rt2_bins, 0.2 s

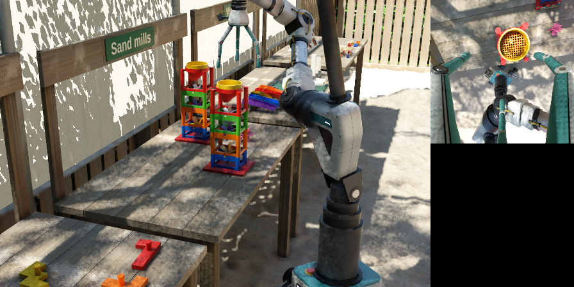R 245 -397 464, 0 0 -100, -100 -7 0, 162, tips 0 -87 200, 76 44 199, -75 43 199. Base. Camera 1251 1479 903, -41 -85 -34, -90 44 0

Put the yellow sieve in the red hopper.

1 128 128 128 128 128 128 20 128 128 128 128 128 128 128 128 128 128 128 128
